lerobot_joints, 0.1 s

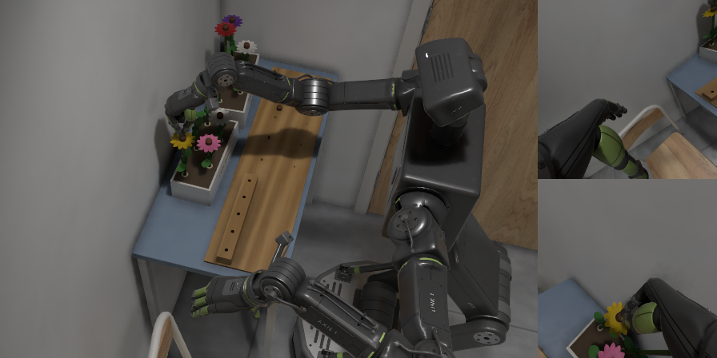R joints 68 0 -30 66 28 -89 19, 645 -20 1013, -3 10 -99, 97 25 0, 0, tips 13 43 124, 17 51 125, 7 44 65, -10 41 58, -21 40 52. L joints 54 104 -38 116 93 -67 19, 381 448 1071, 0 0 -100, -100 0 0, 96, tips 15 12 123, 21 -106 124, 4 -106 125, -13 -107 122, -28 -104 102. Torso joints 396. Base. Camera 221 992 2254, 11 -60 -80, -97 -25 5
{"right_j1.pos": 67.7, "right_j2.pos": 0.3, "right_j3.pos": -29.9, "right_j4.pos": 66.2, "right_j5.pos": 27.7, "right_j6.pos": -88.7, "right_j7.pos": 19.4, "right_grip.pos": 0, "right_thumb_x.pos": 13.1, "right_thumb_y.pos": 43.2, "right_thumb_z.pos": 123.6, "right_index_x.pos": 17.1, "right_index_y.pos": 50.7, "right_index_z.pos": 125.4, "right_middle_x.pos": 6.6, "right_middle_y.pos": 44.3, "right_middle_z.pos": 64.7, "right_ring_x.pos": -10.0, "right_ring_y.pos": 41.2, "right_ring_z.pos": 57.6, "right_little_x.pos": -21.4, "right_little_y.pos": 40.4, "right_little_z.pos": 52.3, "left_j1.pos": 54.2, "left_j2.pos": 103.5, "left_j3.pos": -37.7, "left_j4.pos": 116.3, "left_j5.pos": 93.3, "left_j6.pos": -66.6, "left_j7.pos": 19.2, "left_grip.pos": 100, "left_thumb_x.pos": 15.0, "left_thumb_y.pos": 12.0, "left_thumb_z.pos": 123.1, "left_index_x.pos": 21.1, "left_index_y.pos": -105.6, "left_index_z.pos": 124.2, "left_middle_x.pos": 4.0, "left_middle_y.pos": -106.2, "left_middle_z.pos": 125.3, "left_ring_x.pos": -12.5, "left_ring_y.pos": -106.9, "left_ring_z.pos": 121.5, "left_little_x.pos": -28.1, "left_little_y.pos": -104.4, "left_little_z.pos": 102.2, "t1.pos": 395.8, "forward.pos": 0.0, "left.pos": 0.0, "turn_left.pos": 0.0}

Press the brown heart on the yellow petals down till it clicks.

{"right_j1.pos": 68.3, "right_j2.pos": 0.5, "right_j3.pos": -29.5, "right_j4.pos": 66.2, "right_j5.pos": 28.1, "right_j6.pos": -89.5, "right_j7.pos": 19.1, "right_grip.pos": 5, "right_thumb_x.pos": 15.1, "right_thumb_y.pos": 28.5, "right_thumb_z.pos": 124.1, "right_index_x.pos": 15.1, "right_index_y.pos": 66.6, "right_index_z.pos": 125.9, "right_middle_x.pos": 6.6, "right_middle_y.pos": 43.2, "right_middle_z.pos": 72.4, "right_ring_x.pos": -10.0, "right_ring_y.pos": 40.1, "right_ring_z.pos": 63.3, "right_little_x.pos": -21.4, "right_little_y.pos": 39.3, "right_little_z.pos": 57.5, "left_j1.pos": 54.2, "left_j2.pos": 103.7, "left_j3.pos": -37.7, "left_j4.pos": 116.3, "left_j5.pos": 93.4, "left_j6.pos": -66.5, "left_j7.pos": 19.2, "left_grip.pos": 100, "left_thumb_x.pos": 15.0, "left_thumb_y.pos": 12.0, "left_thumb_z.pos": 123.1, "left_index_x.pos": 21.1, "left_index_y.pos": -105.6, "left_index_z.pos": 124.2, "left_middle_x.pos": 4.0, "left_middle_y.pos": -106.2, "left_middle_z.pos": 125.3, "left_ring_x.pos": -12.6, "left_ring_y.pos": -106.9, "left_ring_z.pos": 121.5, "left_little_x.pos": -28.2, "left_little_y.pos": -104.3, "left_little_z.pos": 102.2, "t1.pos": 395.8, "forward.pos": -0.1, "left.pos": 0.0, "turn_left.pos": 0.0}
